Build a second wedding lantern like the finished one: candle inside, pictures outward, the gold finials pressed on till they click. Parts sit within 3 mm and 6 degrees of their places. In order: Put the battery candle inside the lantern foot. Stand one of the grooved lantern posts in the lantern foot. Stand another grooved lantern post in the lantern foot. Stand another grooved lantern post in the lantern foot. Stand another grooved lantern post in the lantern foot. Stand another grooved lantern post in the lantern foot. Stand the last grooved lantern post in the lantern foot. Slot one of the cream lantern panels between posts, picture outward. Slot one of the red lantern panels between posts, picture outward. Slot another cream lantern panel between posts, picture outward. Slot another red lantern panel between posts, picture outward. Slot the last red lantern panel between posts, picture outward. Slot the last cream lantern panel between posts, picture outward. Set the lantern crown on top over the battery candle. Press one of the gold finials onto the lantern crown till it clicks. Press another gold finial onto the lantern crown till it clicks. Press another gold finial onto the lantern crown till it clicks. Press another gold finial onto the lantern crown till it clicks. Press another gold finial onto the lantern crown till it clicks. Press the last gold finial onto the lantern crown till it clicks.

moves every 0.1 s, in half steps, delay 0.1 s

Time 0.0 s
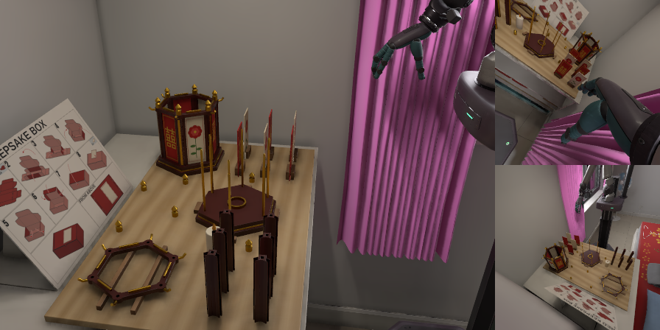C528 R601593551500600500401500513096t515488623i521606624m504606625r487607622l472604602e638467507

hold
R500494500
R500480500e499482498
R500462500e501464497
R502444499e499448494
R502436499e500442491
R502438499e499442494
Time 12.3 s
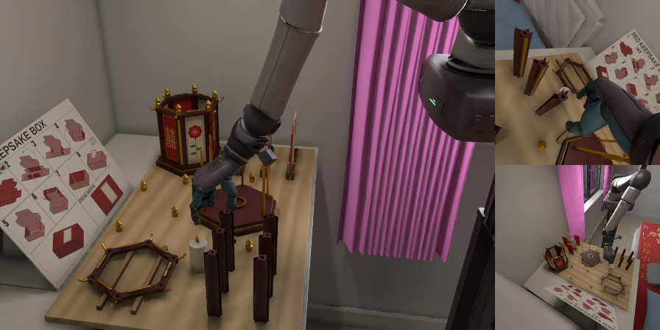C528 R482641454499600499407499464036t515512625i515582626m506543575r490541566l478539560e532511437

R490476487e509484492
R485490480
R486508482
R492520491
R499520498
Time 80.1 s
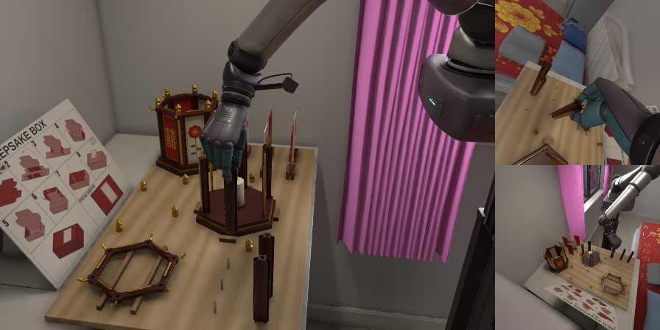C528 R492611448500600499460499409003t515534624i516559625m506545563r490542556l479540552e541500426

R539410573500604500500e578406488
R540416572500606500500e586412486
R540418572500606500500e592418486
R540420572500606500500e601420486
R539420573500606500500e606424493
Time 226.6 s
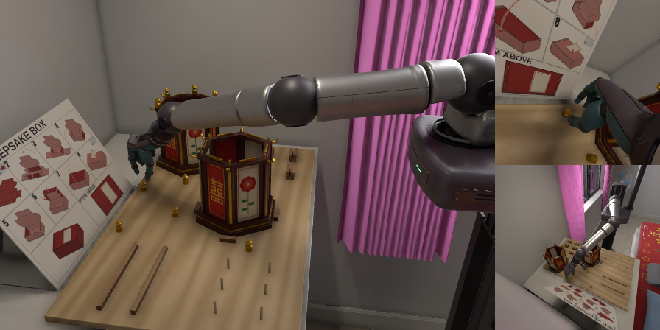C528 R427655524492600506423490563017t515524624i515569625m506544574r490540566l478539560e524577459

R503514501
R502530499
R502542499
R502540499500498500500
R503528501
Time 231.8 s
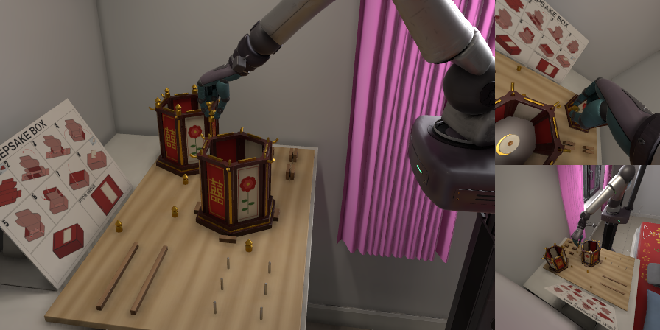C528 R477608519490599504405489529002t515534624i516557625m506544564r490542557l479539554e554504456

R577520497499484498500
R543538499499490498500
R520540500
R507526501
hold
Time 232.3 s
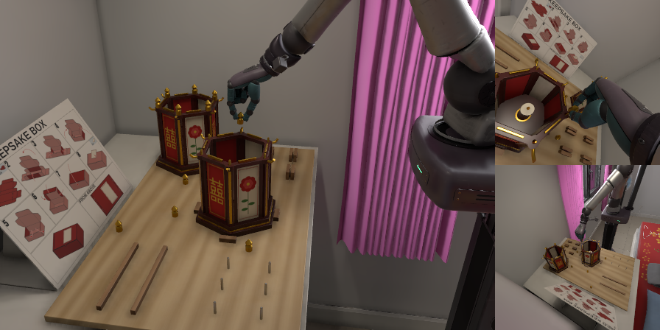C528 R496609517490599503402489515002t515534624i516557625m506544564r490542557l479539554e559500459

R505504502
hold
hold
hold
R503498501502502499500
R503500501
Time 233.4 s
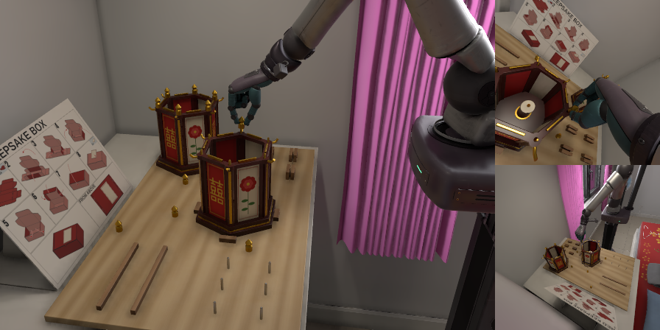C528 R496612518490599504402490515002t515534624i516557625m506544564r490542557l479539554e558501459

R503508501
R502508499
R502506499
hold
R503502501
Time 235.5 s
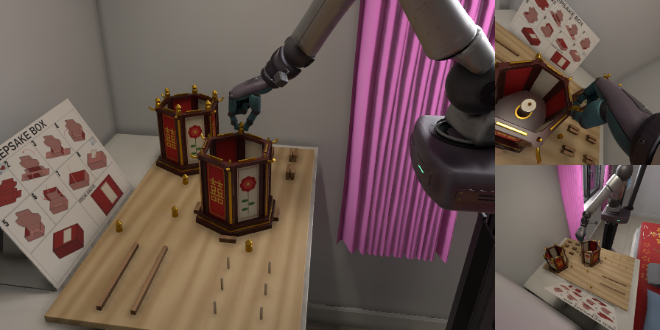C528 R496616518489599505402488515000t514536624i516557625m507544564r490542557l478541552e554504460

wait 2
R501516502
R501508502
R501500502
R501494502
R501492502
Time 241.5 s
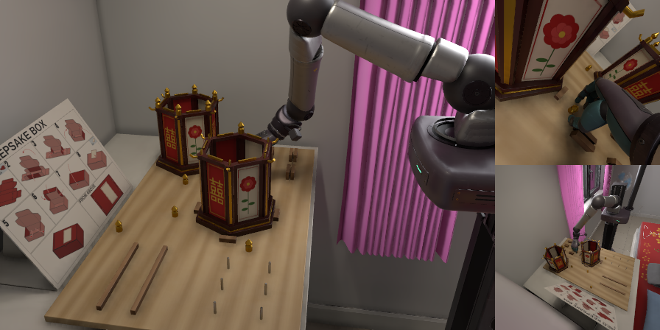C528 R503662536491600499401490489017t515524624i515570625m506543574r490540566l479539559e533542493

hold
hold
R501498497
hold
hold
R502498499
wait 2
Rt500505500i500496500
hold
Rt500505500i500496500
Rt500505500i500495500
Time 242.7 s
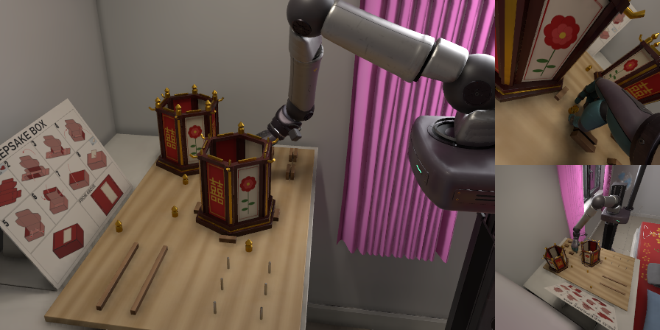C528 R503662536491600499401490489013t515527624i515567625m506543574r490540566l479539559e533542493

Rt500504500
Rt500504500i500495500
Rt500504500i500495500
Rt500504500i500495500
Rt500505500i501495500
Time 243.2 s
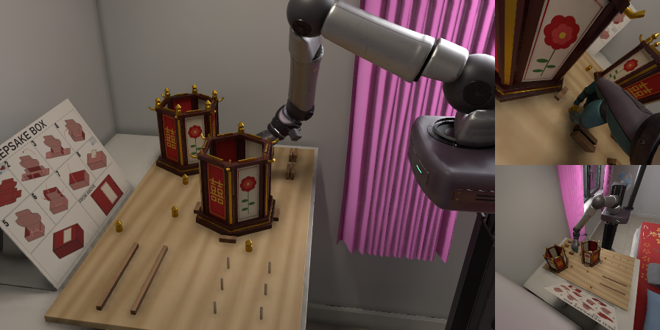C528 R503662536491600499401490489004t515533625i516561626m506543574r490540566l479539559e533542493

Rt500503499i500496499
Rt500507497i501492497m500500499r500500499l500500499
Rt501511496i502488496m501500497r500500497l501500497
R502490499t501512496i502489496
R502472499m500500497r500500497
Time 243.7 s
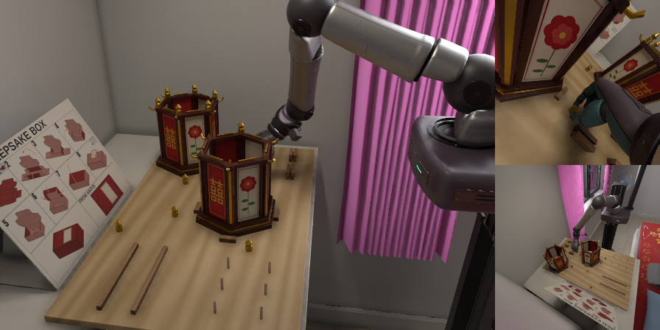C528 R503662536491600499401490489002t515534624i516558625m506543573r490540565l479539558e533542493

R502458499m500500497r500500497l501501497
R500452500m500500497
R502462499m500500497r500500497
R503476501m500500497r500500497l500500498
hold
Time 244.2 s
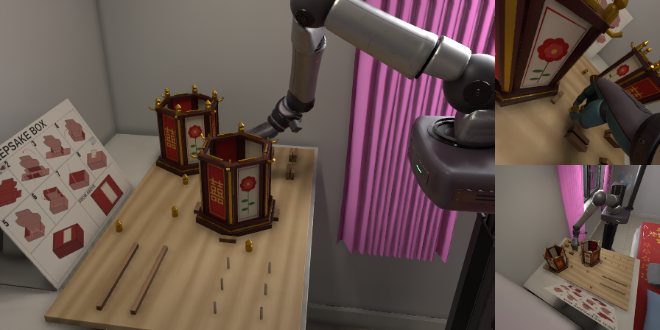C528 R503656536490600499401490489001t515535624i516558625m507543568r491540560l480540554e535536491

Rm500500497r500501498l500500498
hold
R502498499
Rt502512497m500501498r499501499l501499501
hold
hold
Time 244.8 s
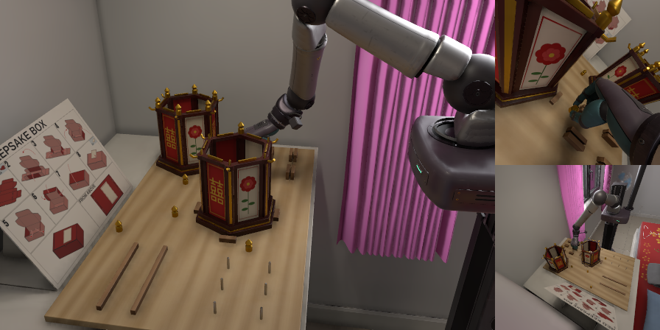C528 R503654536491600499401490489002t515535624i516558625m507544564r490541557l479540552e535536491

Rl501499501
hold
Rl501499501
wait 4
R502482499
R502460499
R502418499e519444470
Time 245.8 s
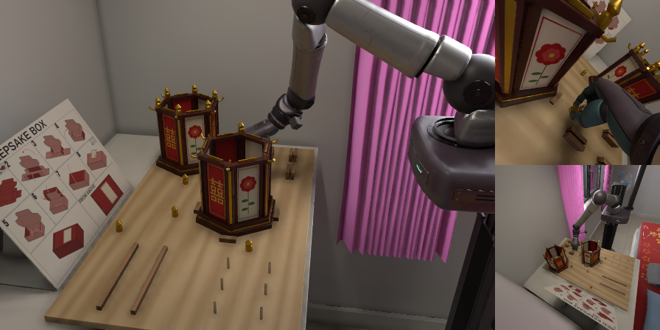C528 R503654536491600499401490489002t515535624i516559625m507545563r490542557l480538553e535535491

R501382497e532420458
R497350493e547398442
R489332485500504500500e562390433
R474330470500508500500e569392419
R457336451498514501500e573402407
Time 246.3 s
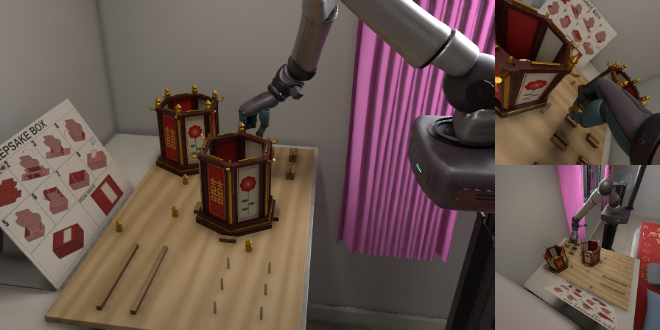C528 R502630535490600499401490490002t515535624i516559625m507545563r490542557l480538553e543519482

R430362426498520501500
R410392404498526501500
R401434395498530501500
R405468398498528501500
R425508419498522501500e493512440
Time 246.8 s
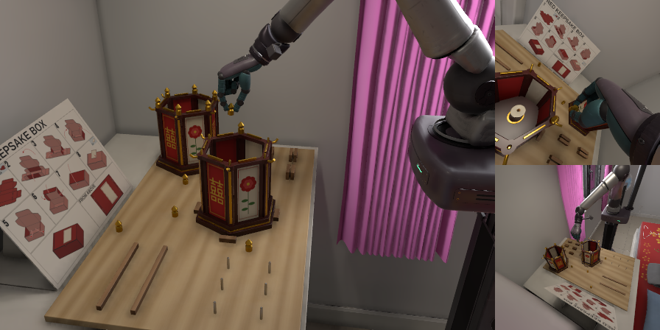C528 R488604521490599500401490504002t515535624i516559625m507545563r490542557l480538553e555503462

R449538444498516501500e474526461
R475552472
R491548489
R499530498
hold
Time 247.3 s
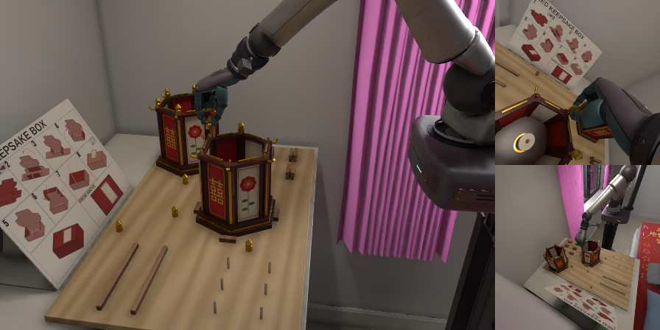C528 R476609509490599500402490515002t515535624i516559625m507545563r490542557l480538553e552506454

hold
hold
R503500501
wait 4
R503498503
hold
hold
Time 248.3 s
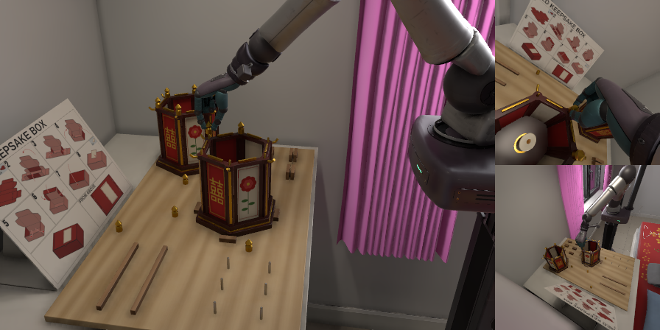C528 R477612509490599500402490515002t515535624i516559625m507545563r490542557l480538553e551507454

R503498503501500502500
R503498503503500501500
R503498503
R503500503
R503502503
R503504501
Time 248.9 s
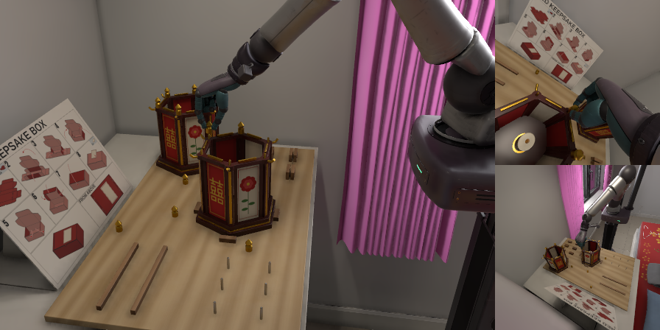C528 R477611510489599501402489515002t515535624i516559625m507545563r490542557l480538553e551507454

R503506501
R503508501
R503508501
R503508501
R503508501
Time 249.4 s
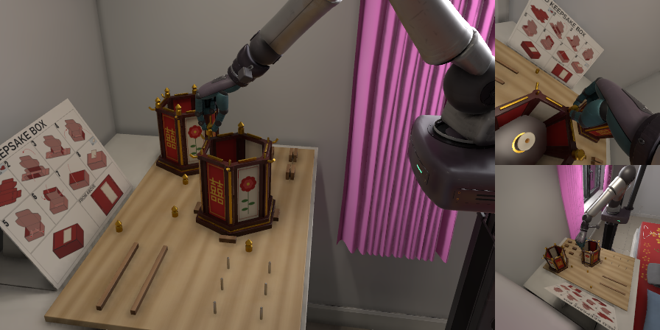C528 R477613510489599501402489515002t515535624i516559625m507545563r490542557l480538553e551508454

R503506501
hold
hold
R503500501
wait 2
Rt501513496i502488496m500499510r500499507l499501505
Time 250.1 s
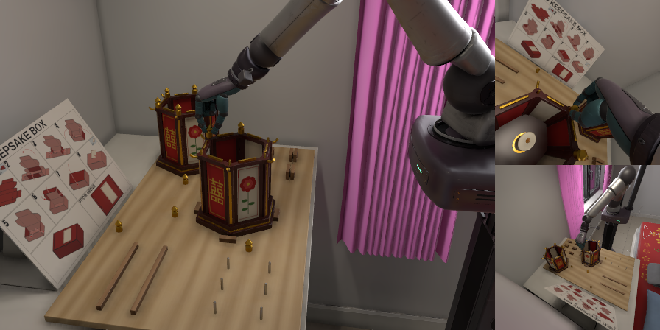C528 R477614510489599501402489515002t515535624i516559625m507545563r490542557l480538553e550509455

Rt502526489i504476489m500499507r500499505l499502503
R501504502t504536482i506466481m500500503r500500501l500502501
R501510502i506466481m500500497l501501497
R500514500
R501514502t506534483m500500497r500501497l500501498
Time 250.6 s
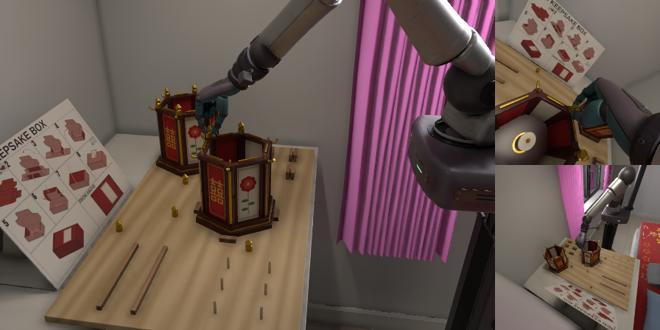C528 R477615510489599501402489515000t514537624i517558625m507544568r490541560l479540555e549509455

R501516502i506467482m500500497l500501498
R499520503
R499524503m500501498r500501498l500501498
R499528503
hold
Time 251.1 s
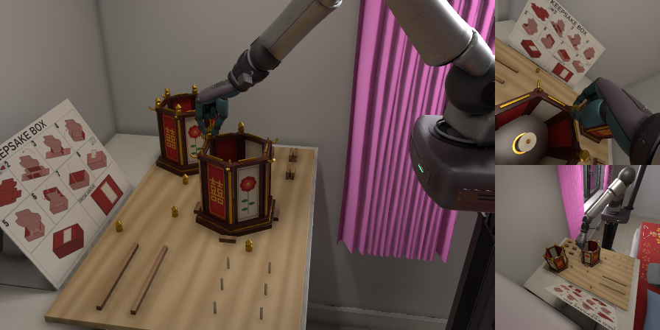C528 R477616510489599501402489515000t514537624i516558625m507544564r490542557l478541552e548510455

R499528503
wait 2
R499518503
R499508503
R499500503
R501494502
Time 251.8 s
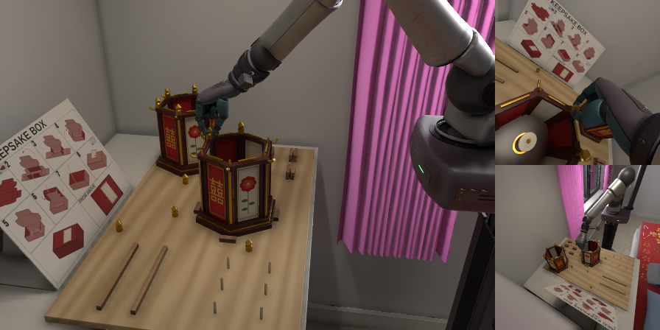C528 R477616509489599501402489515000t514537624i516558625m507545564r490543556l478541551e549510455

R501492502
R502490504
hold
hold
hold
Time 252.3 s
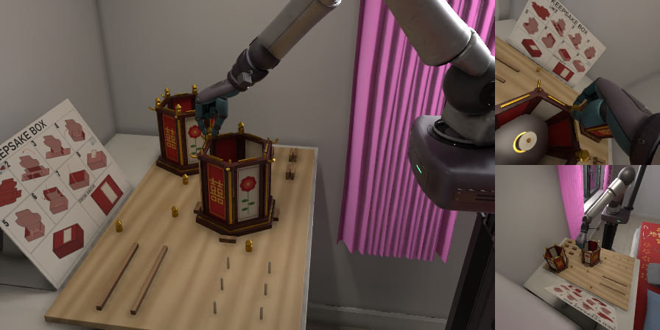C528 R477616509490600501402490515000t514537624i516558625m507545564r490543556l478541551e549509455

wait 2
R501494502t503518493i503482493
R501496502t499500500i500499500
Rt500498500i500502500
R501498502t500496500i499504500
Rt500490499i499510499m500500502r500499502l500499501
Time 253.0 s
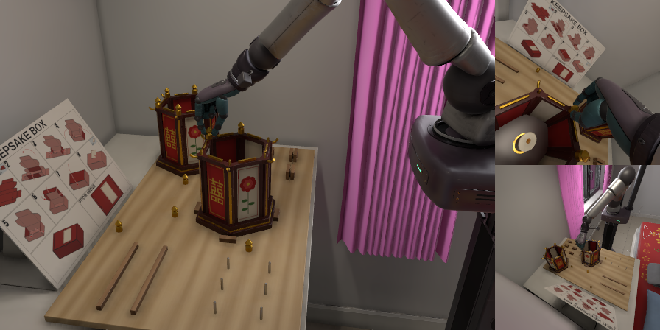C528 R476615510489599501402489515004t514534624i516561626m507545564r490543556l478541551e549509455

Rt501488499i499512499m500498504r500499504l500499504
Rt501491500i499507500m500499504l500499503
Rt501497500i499502500m499500506r500499506l501499506
Rm499500506l501499504
R503496501m500500506r500499505l501499504
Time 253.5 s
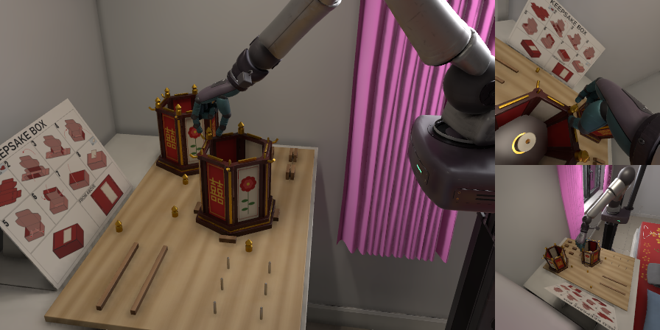C528 R476615510489599501402489515019t515523624i515571625m506544569r490541562l478540556e549509455

R503484501i500499500r500500502
R500466500r500500502
R494452496500502500500
R481448487500506500500
R450468470500516500500e503506462
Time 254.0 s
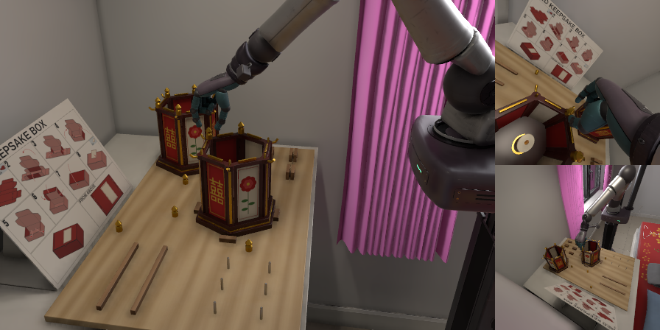C528 R476610509489599501402489516018t515524624i515570625m507543574r490541566l479539559e552507455

R417494449500524500500e478534444
R390530433500530500500e452570425
R372552423500536500500e436604410
R366570419500538500500e429644394
R366580419500538500500e431680388
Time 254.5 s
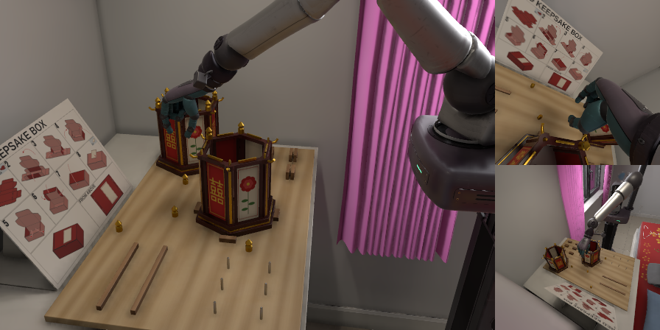C528 R459611500491600502405490531018t515524624i515570625m507543574r490541566l479539559e547515443

R371590419501536502500
R377600423501536502500
R389614431501532502500
R405628439501528502500
R432630455500522500500
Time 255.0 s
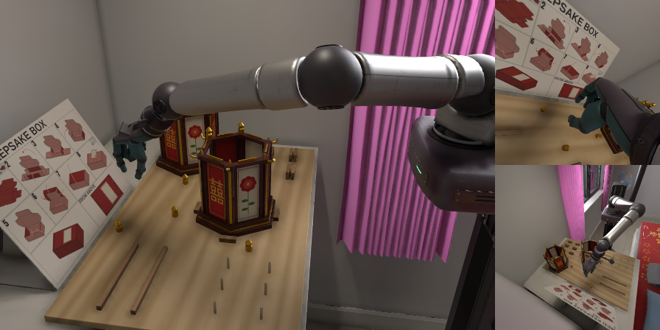C528 R430633483492600505417490555018t515524624i515570625m507543574r490541566l479539559e534555426

R458622470498516501500
R481594487
R493564494e498564521
R498532501e499536513
R501514502
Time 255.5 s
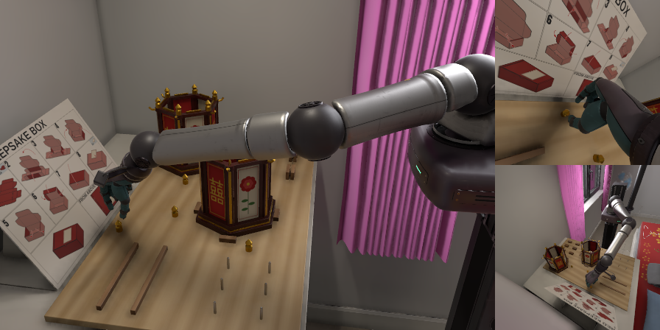C528 R422654477493600506422491562018t515524624i515570625m507543574r490541566l479539559e531580431

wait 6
R503496503
hold
hold
hold
R503516501
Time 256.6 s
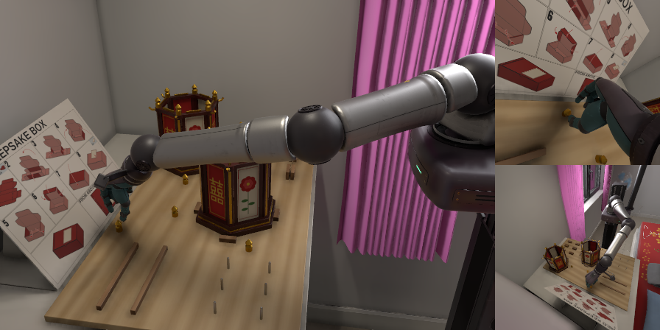C528 R422655477492600506422491562018t515524624i515570625m507543574r490541566l479539559e531582432

R503532501502500499500
R502544504
R501542502
R501528502
R503514501
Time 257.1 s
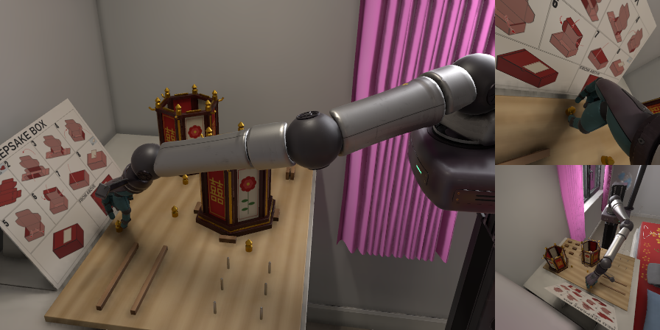C528 R422661478493600506423491562018t515524624i515570625m507543574r490541566l479539559e530586434

hold
hold
Rt500503500i500496500
hold
Rt500503501i500496500
Rt500502501i500496500
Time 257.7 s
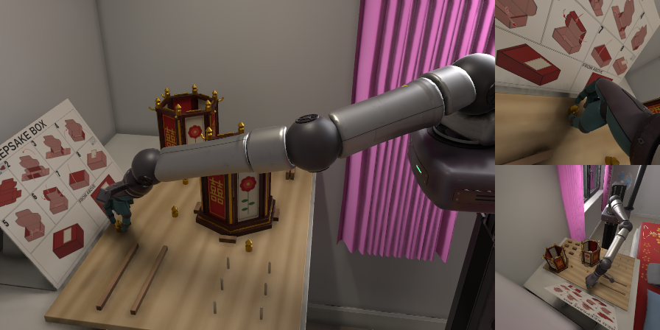C528 R422663477493600506422490562015t515526624i515567625m507543574r490541566l479539559e530587435

Rt500503500i500496500
Rt500505500i500496500
Rt500505500i501495500
Rt500504500i501495500
Rt500504500i501495500
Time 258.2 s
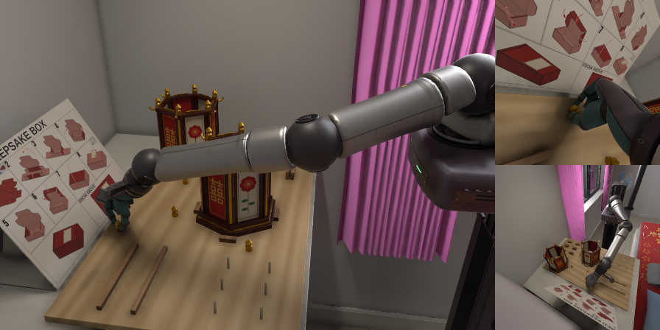C528 R422663477493600506422490562007t515531624i515562625m507544574r490541566l479539559e530587435

Rt500505500i500495500
Rt500503499i500497499
Rt501507497i501493497m500500498r500500498l500500499
Rt501511496i502489496m500500497r500500497l500500497
Rl501500497
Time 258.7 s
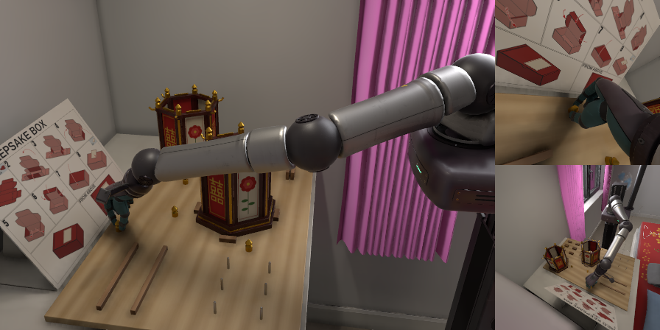C528 R422662477493600506422490562003t515533625i516559626m507544574r490541566l479539559e530587435

R503494501m500500497r500500497
R503480501m500500497r500500497l501501498
R503464501m500500497l500500498
R503454503m500500497r500500497l500500498
R503454503m500500497l500500498
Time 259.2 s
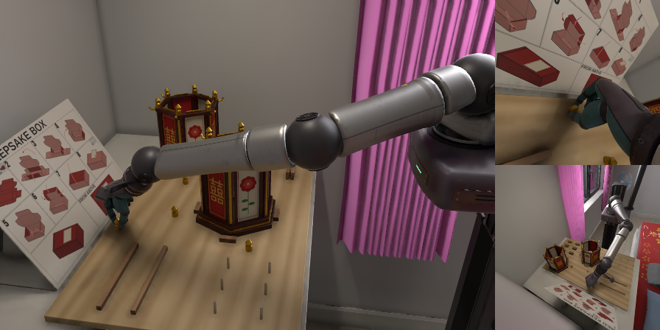C528 R422660477493600506422490562002t515534624i516558625m507544569r490540561l479540555e530586434

R503468501m500500497r500500497l500501498
hold
Rm500500497r499501498l500501498
hold
hold
